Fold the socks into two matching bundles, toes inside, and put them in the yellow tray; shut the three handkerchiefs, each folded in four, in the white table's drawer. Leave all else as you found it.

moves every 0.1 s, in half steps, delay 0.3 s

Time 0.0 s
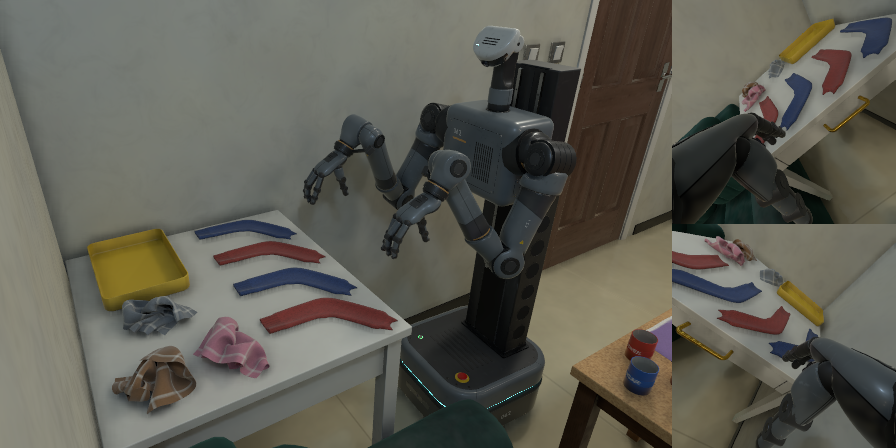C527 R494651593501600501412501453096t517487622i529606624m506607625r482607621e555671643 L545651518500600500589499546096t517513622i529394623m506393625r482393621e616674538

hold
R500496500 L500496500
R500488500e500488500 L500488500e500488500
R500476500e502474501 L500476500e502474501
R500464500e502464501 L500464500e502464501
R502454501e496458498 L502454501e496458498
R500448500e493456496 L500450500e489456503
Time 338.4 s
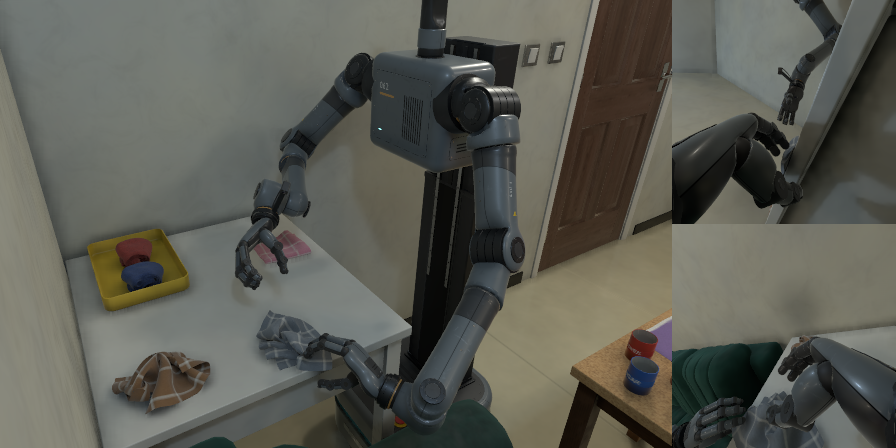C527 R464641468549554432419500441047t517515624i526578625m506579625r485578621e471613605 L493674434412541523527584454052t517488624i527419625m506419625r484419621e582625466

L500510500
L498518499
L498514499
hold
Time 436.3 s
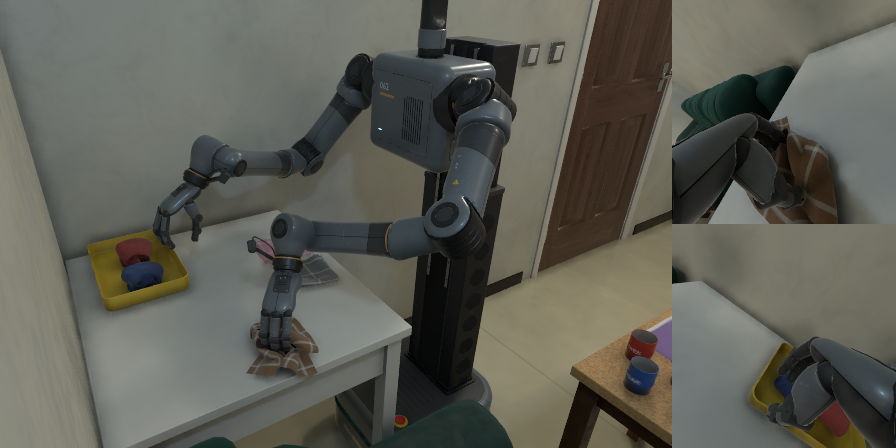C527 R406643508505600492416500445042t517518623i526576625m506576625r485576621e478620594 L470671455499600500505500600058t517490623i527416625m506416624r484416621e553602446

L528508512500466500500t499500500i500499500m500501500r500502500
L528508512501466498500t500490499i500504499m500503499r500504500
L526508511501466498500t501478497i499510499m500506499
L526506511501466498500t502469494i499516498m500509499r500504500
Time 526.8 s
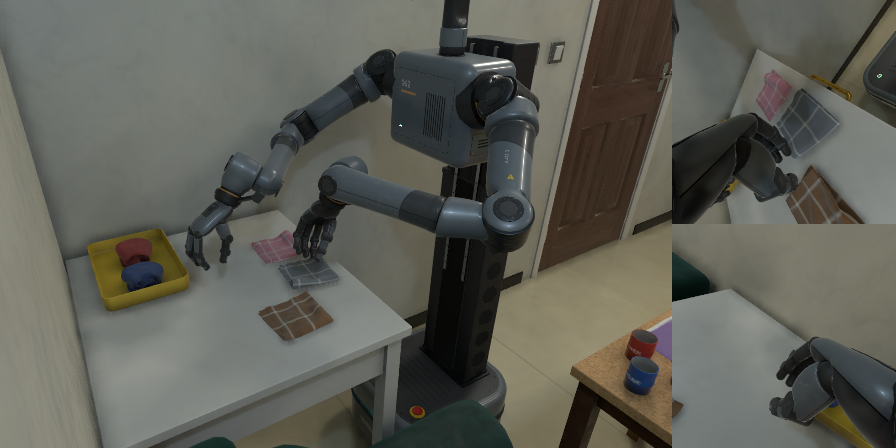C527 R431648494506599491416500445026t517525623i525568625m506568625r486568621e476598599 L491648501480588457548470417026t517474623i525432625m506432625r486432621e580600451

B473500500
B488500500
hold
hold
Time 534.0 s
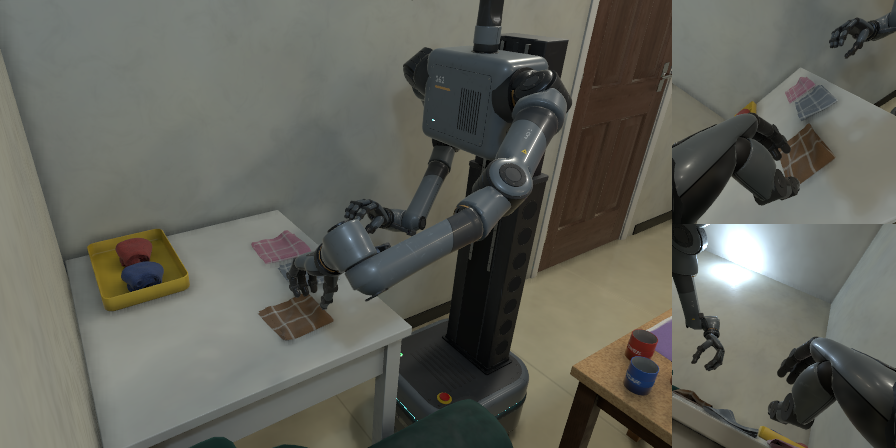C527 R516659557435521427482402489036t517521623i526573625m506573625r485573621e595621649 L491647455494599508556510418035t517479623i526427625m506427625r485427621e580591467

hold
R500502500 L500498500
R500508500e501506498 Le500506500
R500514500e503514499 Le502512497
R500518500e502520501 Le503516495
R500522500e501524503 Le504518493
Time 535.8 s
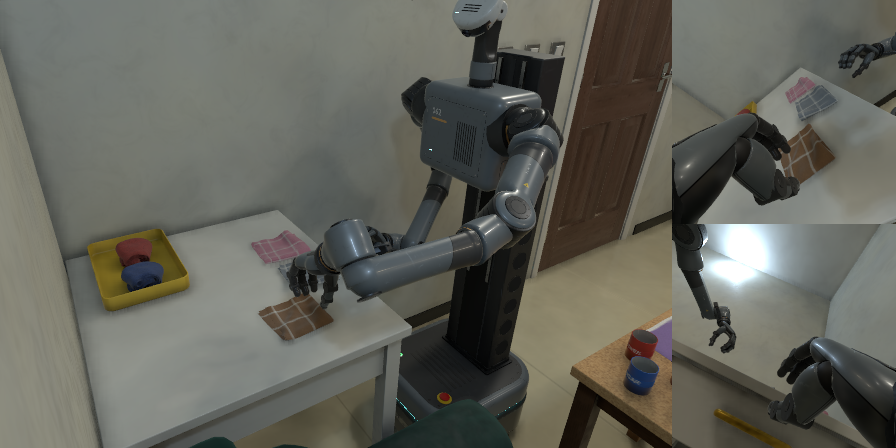C527 R516681557435521427482402489036t517521623i526573625m506573625r485573621e595643648 L491647455494600508556510418035t517479623i526427625m506427625r485427621e582606463

R499528502e500526500 Le499516497
R499522502e499522502 Le498514499
R500516500e501516503 Le498510499
R500512500e502512501
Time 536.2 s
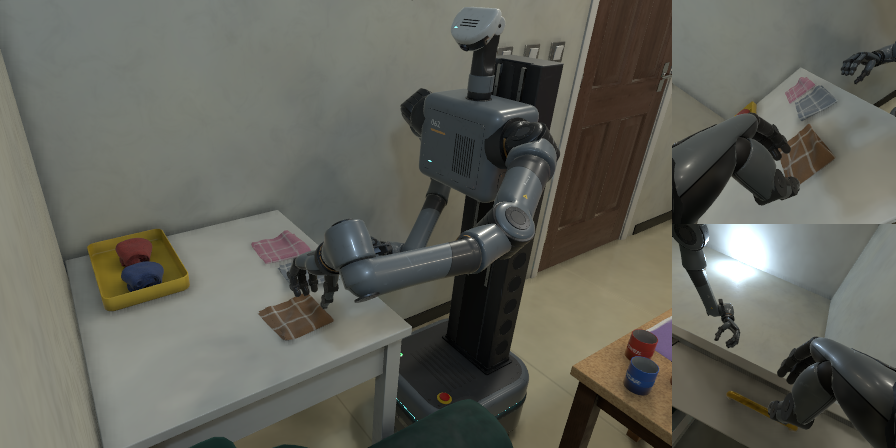C527 R516690557435521427482402489036t517521623i526573625m506573625r485573621e595652648 L491647455494600508557510418035t517479623i526427625m506427625r485427621e582612461

Re502506501
hold
hold
hold
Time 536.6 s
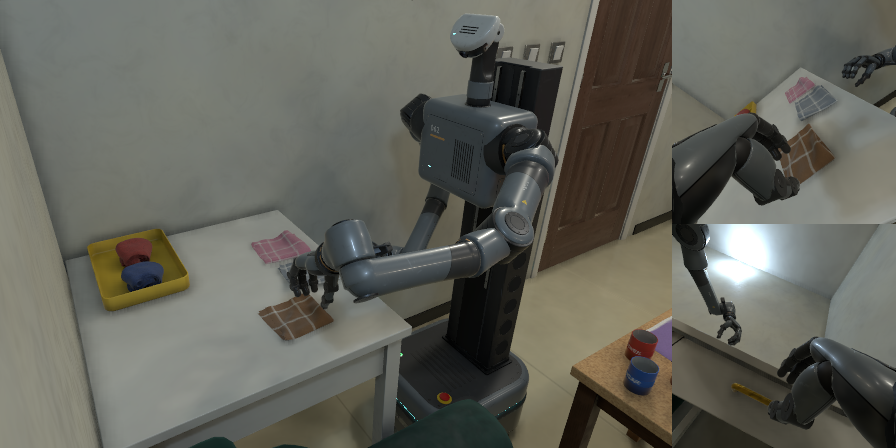C527 R515692557435521427482402489036t517521623i526573625m506573625r485573621e595655648 L491647455494600508557510418035t517479623i526427625m506427625r485427621e582614461

hold
R499502497
R497502493
R494502491e489506498
R492502490500502500500e486506501
R494504491e487506499
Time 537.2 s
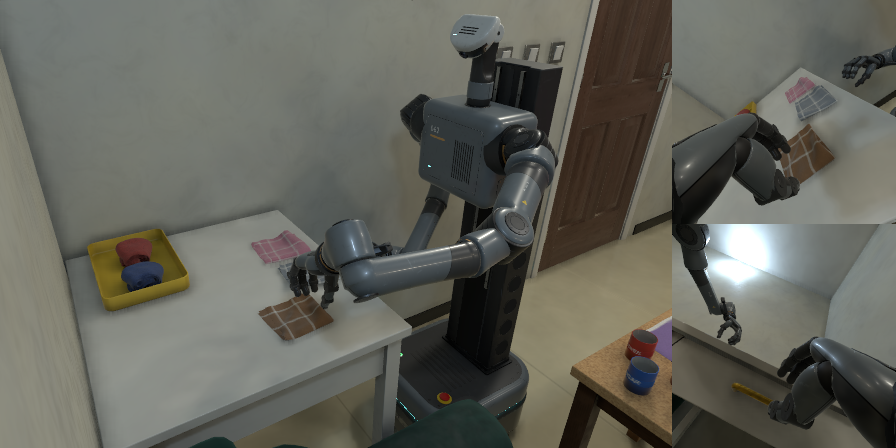C527 R515692556435521427482402489036t517521623i526573625m506573625r485573621e595655648 L491647455494600508557510418035t517479623i526427625m506427625r485427621e582614461

R494502491e488506497
R494502491e488506497
R494504491e488506497
R493502493499500502500e488506497
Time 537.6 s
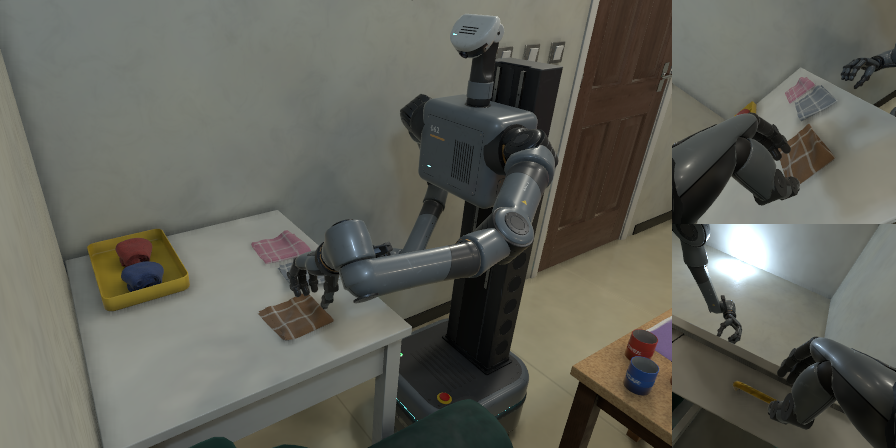C527 R514693554434520427482402489036t517521623i526573625m506573625r485573621e592657648 L491647455494600508557510418035t517479623i526427625m506427625r485427621e582614461

R493502493e488506497
R494502491500502500500e489506498
R494502491e489506498
R491502492e489506498
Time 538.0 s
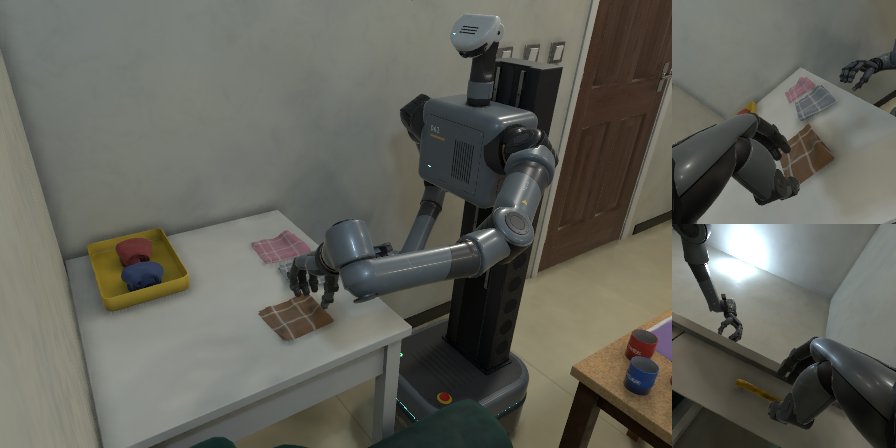C527 R512693553434520427482402490036t517521623i526573625m506573625r485573621e590658647 L491647455494600508557510418035t517479623i526427625m506427625r485427621e582614461

R493502493e489506495
R493502493e491504495
R493502493499502502500
R492502490
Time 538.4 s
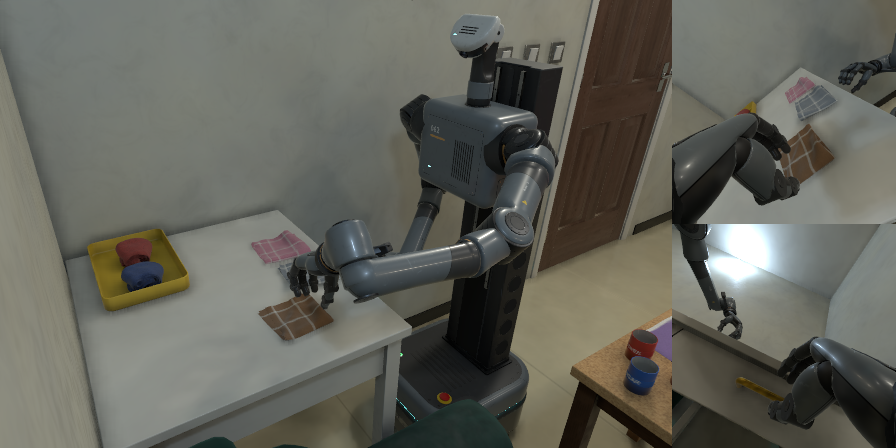C527 R510694551433520428482402490036t517521623i526573625m506573625r485573621e587659647 L491647455494600508557510418035t517479623i526427625m506427625r485427621e582614461

R492500490
R493500493
R491502495
R491502495
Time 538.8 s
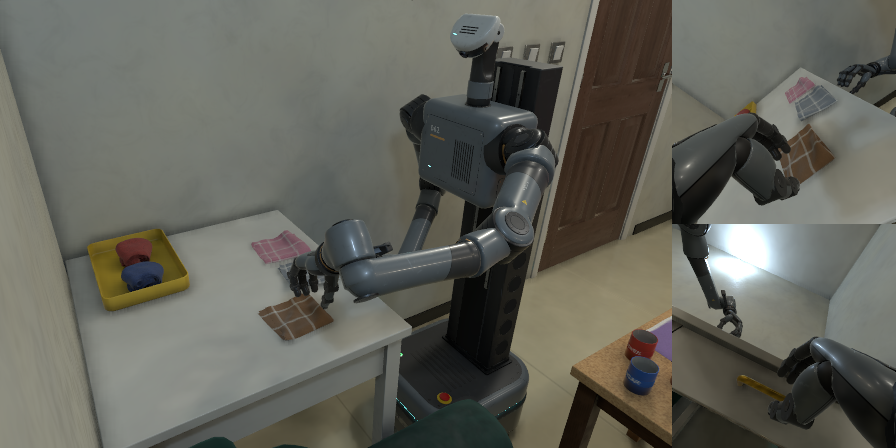C527 R509694549433519428483402490036t517521623i526573625m506573625r485573621e585660645 L491647455494600508557510418035t517479623i526427625m506427625r485427621e582614461

R491502492
R491500492e487506499
R493500493e486504501
R493500493e487504499
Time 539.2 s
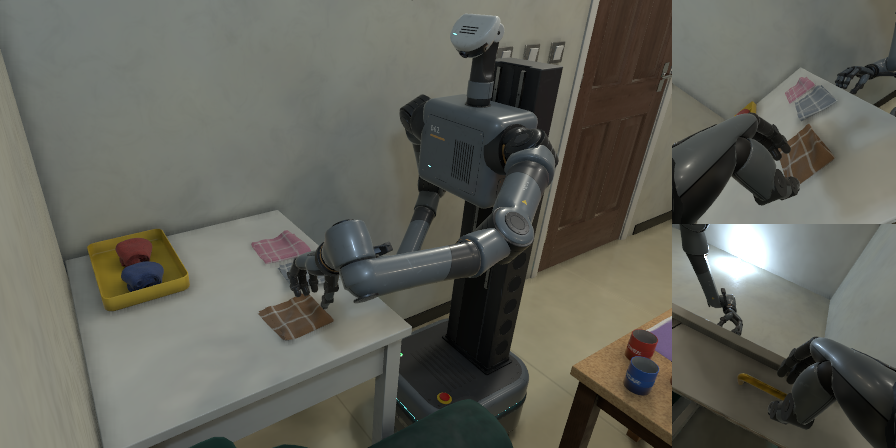C527 R507694548433519428483402491036t517521623i526573625m506573625r485573621e584661644 L491647455494600508557510418035t517479623i526427625m506427625r485427621e582614461

R493500493e487504499
R491502495e487504499
R491500492e488504497
R491500492
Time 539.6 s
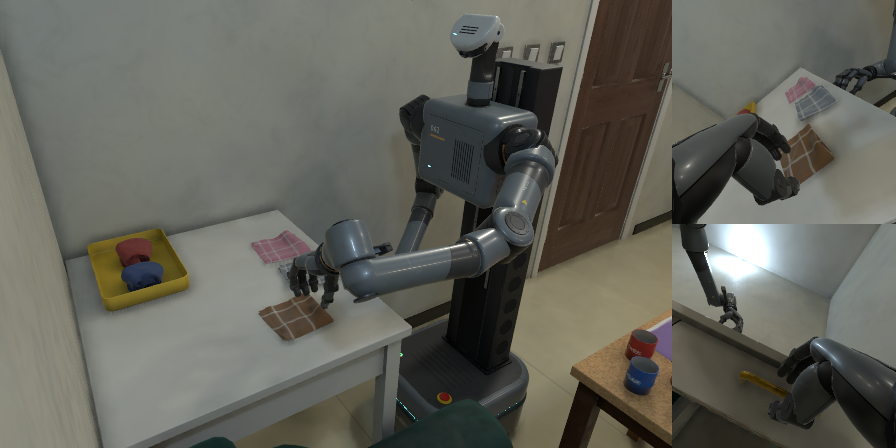C527 R505695546433519428483402491036t517521623i526573625m506573625r485573621e581662643 L491647455494600508557510418035t517479623i526427625m506427625r485427621e582614461

R491502495
R491500495 L500500500
R491500492
R491500492
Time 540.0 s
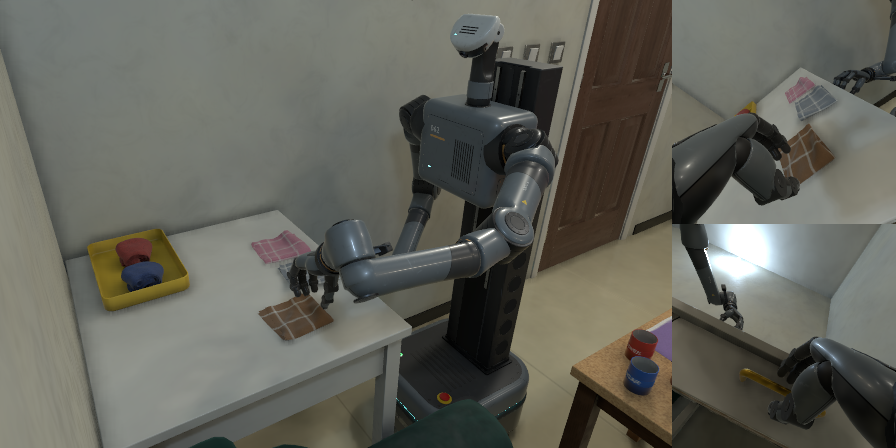C527 R503695544433519428483402490036t517521623i526573625m506573625r485573621e579663643 L491647455494600508557510418035t517479623i526427625m506427625r485427621e582614461

R491500495
R495500497
hold
hold
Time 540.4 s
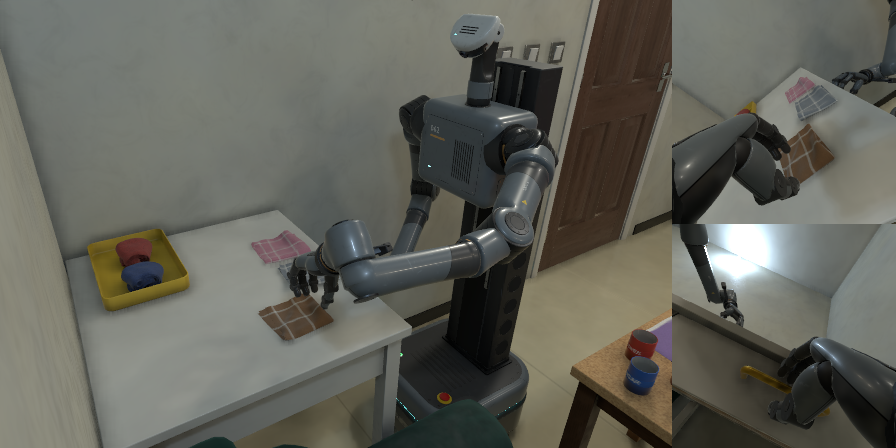C527 R501695543433519429483402490036t517521623i526573625m506573625r485573621e577664641 L491647455494600508557510418035t517479623i526427625m506427625r485427621e582614461

Rt500501500i500498500m500499500r500498500
Rt500505500i499494500m500495500r500495500
Rr500495500
Ri499494500m500495500r500495500
Rt500504500i499494500m500495500r500495500
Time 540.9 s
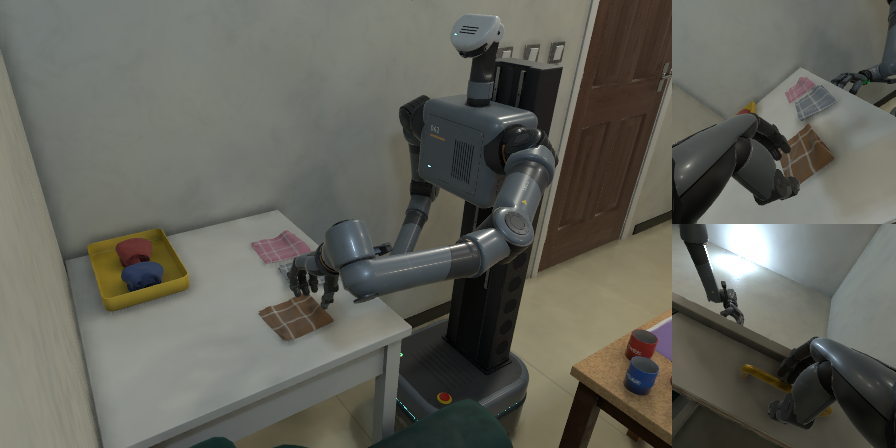C527 R500695542433519429483402490033t517522623i526571625m506572625r485572621e577664641 L491647455494600508557510418035t517479623i526427625m506427625r485427621e582614461

Ri499494500m500495500r500495500
Rt500504500i499494500m500495500r500495500
Rt500504500i499493500m500495500r500495500
Rt500504500i499493500m500495500r500495500
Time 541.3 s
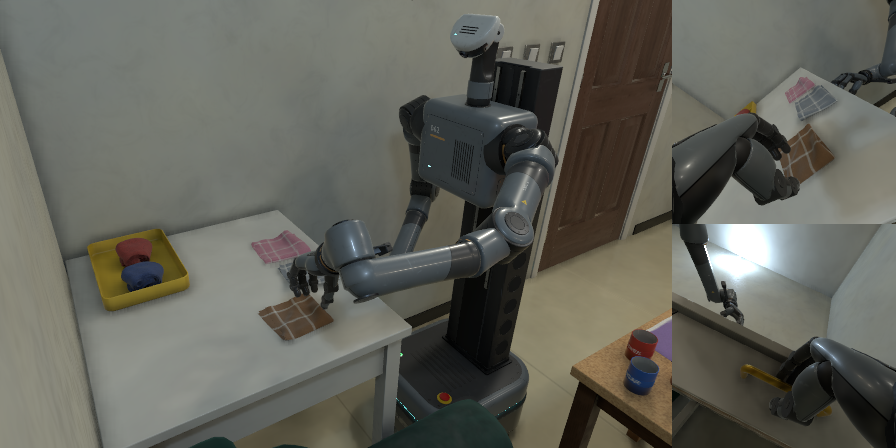C527 R500695542433519429483402490021t517527623i525563625m506565625r486565621e577664641 L491647455494600508557510418035t517479623i526427625m506427625r485427621e582614461

Rt500504500i499493499m500495500r500494500
Rt500504500i500498499m500495500r500494500
Rt500504500m500495500r501494500
Rt500504500m500495500r501494500
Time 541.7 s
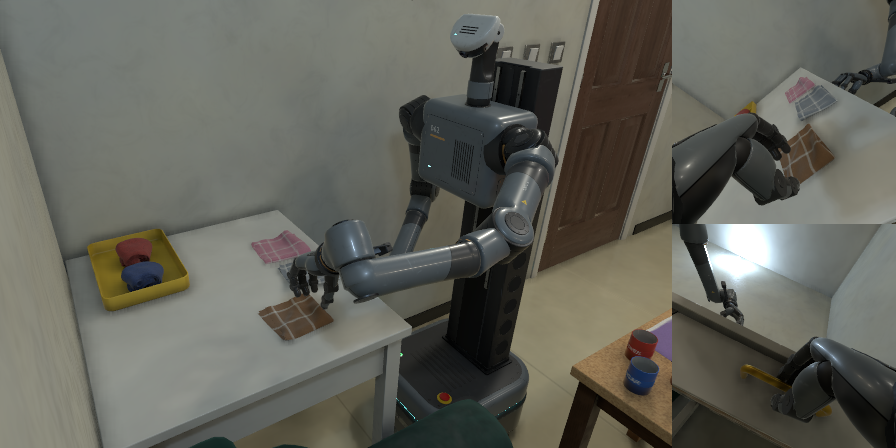C527 R500695542433519429483402490012t517531623i524558626m506560625r486560621e577664641 L491647455494600508557510418035t517479623i526427625m506427625r485427621e582614461

Rt500504500m500495500
Rt499504500
Rt499505500
Rt500505500m500499499
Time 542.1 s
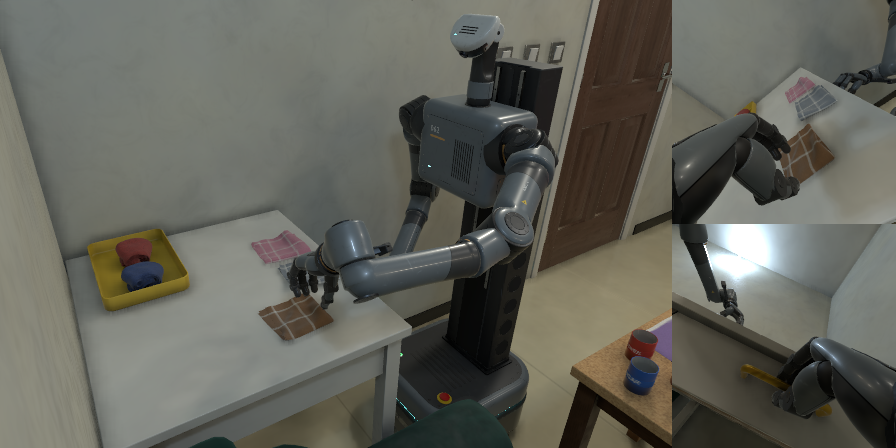C527 R500695542433519429483402490005t517535624i525559625m506555625r487553621e577664641 L491647455494600508557510418035t517479623i526427625m506427625r485427621e582614461

Rt501508497i499493498m500496498r500497499
Rt503519492i499487495m500493496r500496498
Rt505529485i498480491m500489494r500494497
hold
Rm500492496
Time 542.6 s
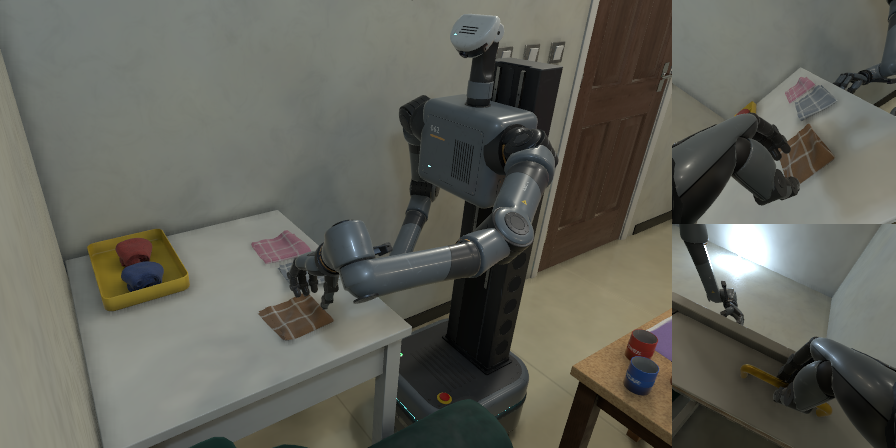C527 R500695542433519429483402490000t517539624i525558625m506553625r487552622e577664641 L491647455494600508557510418035t517479623i526427625m506427625r485427621e582614461

Rr500498499
Rr500499500
hold
hold
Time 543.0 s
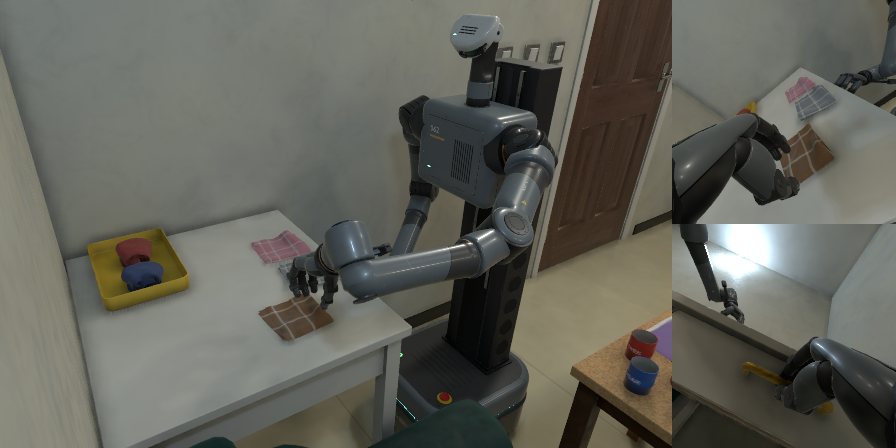C527 R500696542433519429483402490000t517543622i524555624m506549623r487548620e577664641 L491647455494600508557510418035t517479623i526427625m506427625r485427621e582614461

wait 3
R507496504
R512496507
R514496508
R514496508
R514496508
R515496509
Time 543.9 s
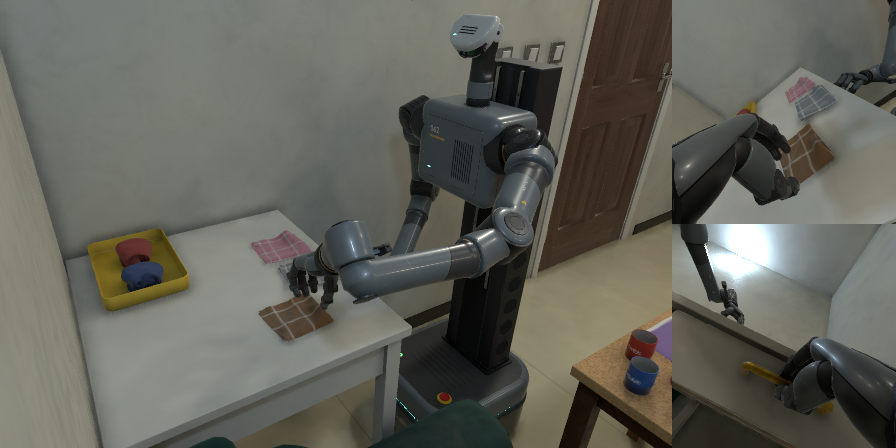C527 R501696543433519429483402490000t517543622i524555624m506549623r487548620e578663641 L491647455494600508557510418035t517479623i526427625m506427625r485427621e582614461

R515496509
R514496508
R514496508
R514496508
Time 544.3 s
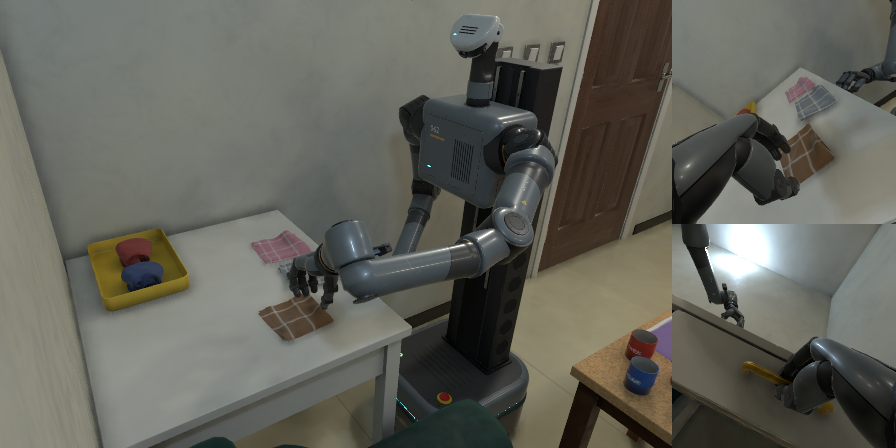C527 R503696544433519429483402490000t517543622i524555624m506549623r487548620e579663642 L491647455494600508557510418035t517479623i526427625m506427625r485427621e582614461

R514496508
R514496508
R514496508
R514496508
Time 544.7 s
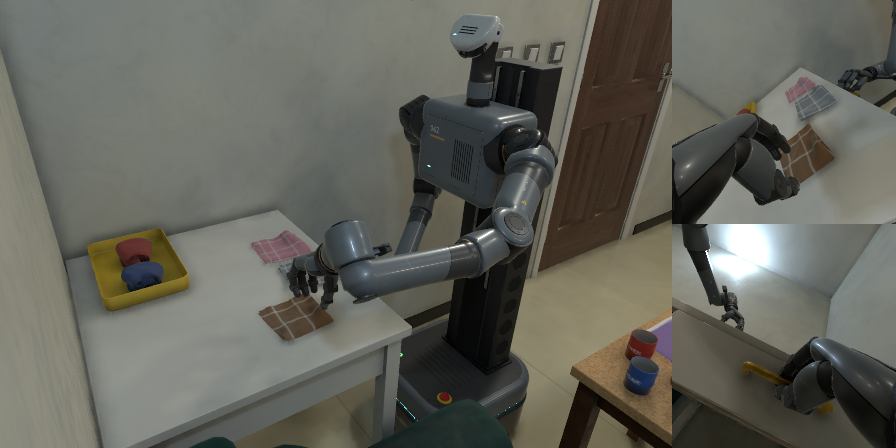C527 R506696545433519429483402490000t517543622i524555624m506549623r487548620e581662644 L491647455494600508557510418035t517479623i526427625m506427625r485427621e582614461

R514496508
R514496508
R514496508
R514496508
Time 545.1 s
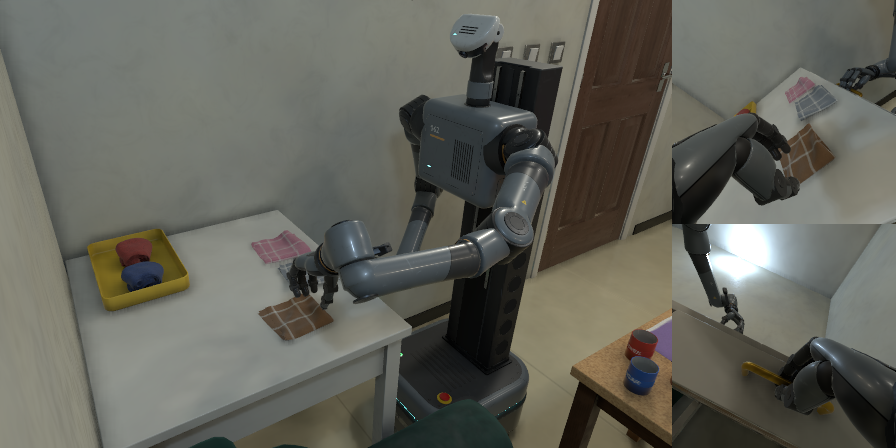C527 R508696547433519429482402490000t517543622i524555624m506549623r487548620e582661645 L491647455494600508557510418035t517479623i526427625m506427625r485427621e582614461

R514496508
R514496508
R514496508
R514496508
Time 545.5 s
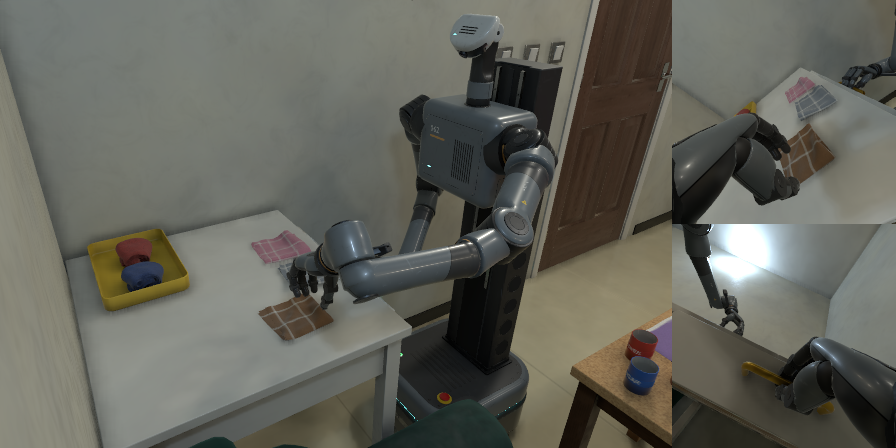C527 R510696548433519429483402490000t517543622i524555624m506549623r487548620e583661646 L491647455494600508557510418035t517479623i526427625m506427625r485427621e582614461

R514496508
R514496508
R514496508
R514496508
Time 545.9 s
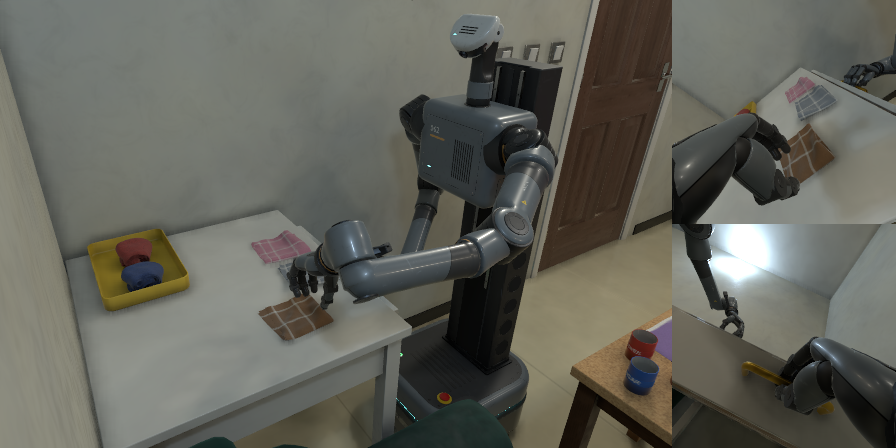C527 R512696549433519429483402490000t517543622i524555624m506549623r487548620e585660647 L491647455494600508557510418035t517479623i526427625m506427625r485427621e582614461

R514496508
R514496508
R514496508
R514496508
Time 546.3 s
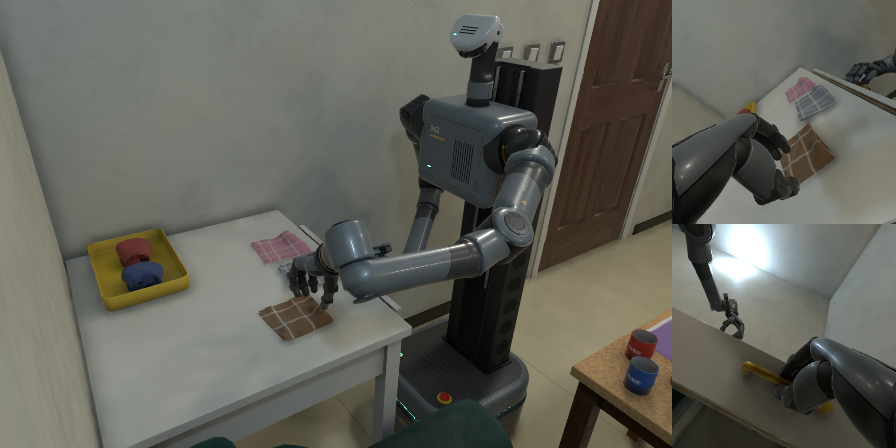C527 R514696550433519429483402490000t517543622i524555624m506549623r487548620e586659648 L491647455494600508557510418035t517479623i526427625m506427625r485427621e582614461

R514496508
R514496508
R514496508
R514496508
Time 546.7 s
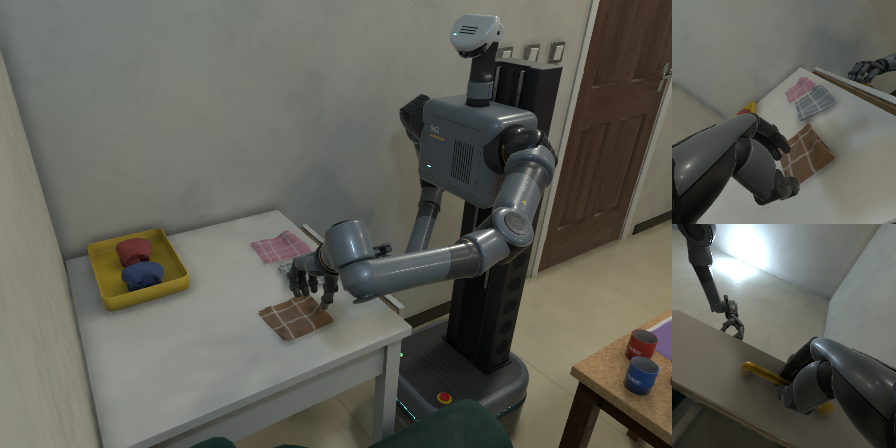C527 R516696552433519429483402490000t517543622i524555624m506549623r487548620e587658649 L491647455494600508557510418035t517479623i526427625m506427625r485427621e582614461

R514496508
R514496508
R514496508
R514496508
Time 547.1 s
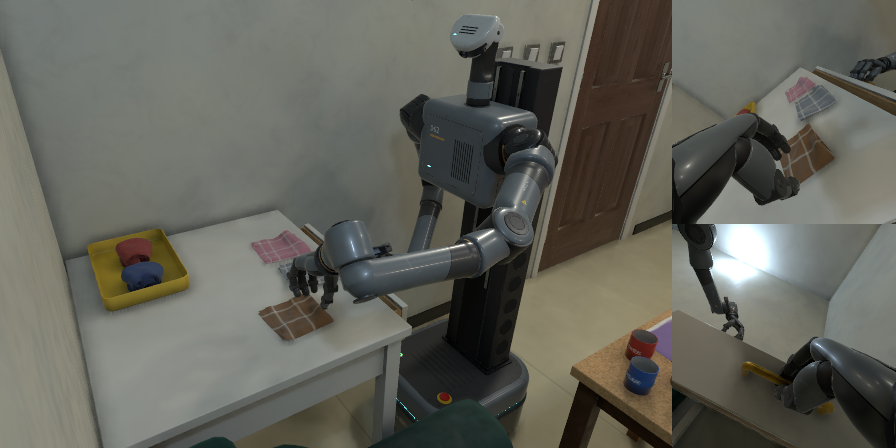C527 R518696553433519429483402490000t517543622i524555624m506549623r487548620e588657650 L491647455494600508557510418035t517479623i526427625m506427625r485427621e582614461

R514496508
R514496508
R514496508
R514496508
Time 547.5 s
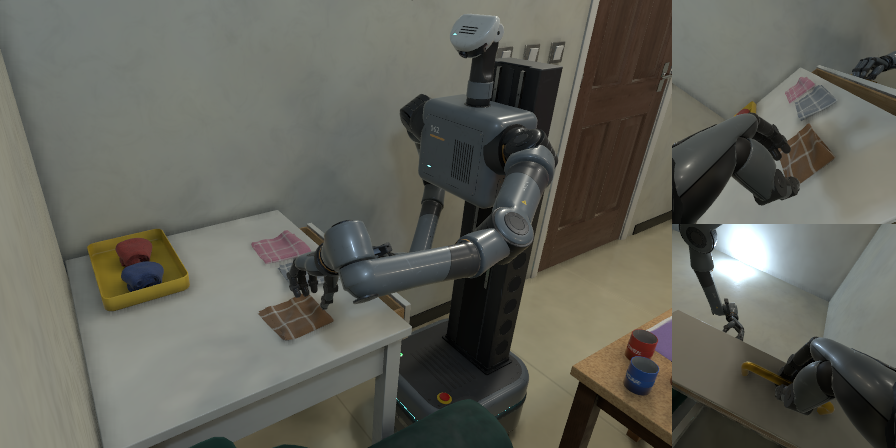C527 R520696554433519429483402490000t517543622i524555624m506549623r487548620e589656651 L491647455494600508557510418035t517479623i526427625m506427625r485427621e582614461

R514496508
R514496508
R515496509
R514496508
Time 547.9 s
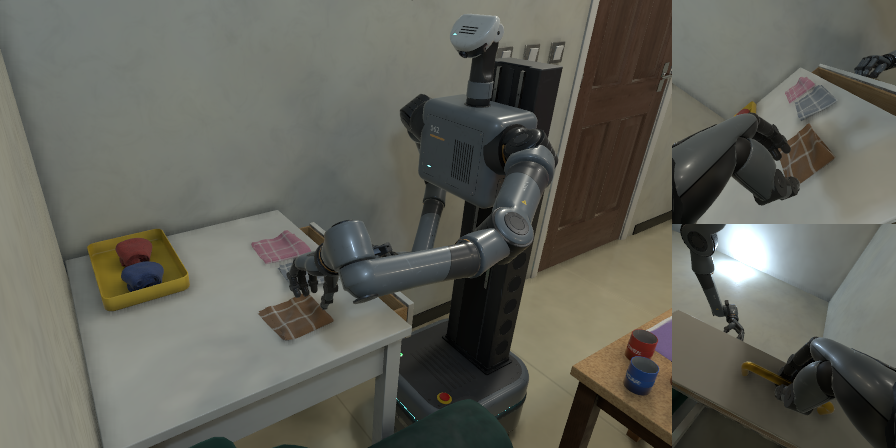C527 R523696556433519429483402490000t517543622i524555624m506549623r487548620e591655652 L491647455494600508557510418035t517479623i526427625m506427625r485427621e582614461

R514496508
R514496508
R514496508
R514496508
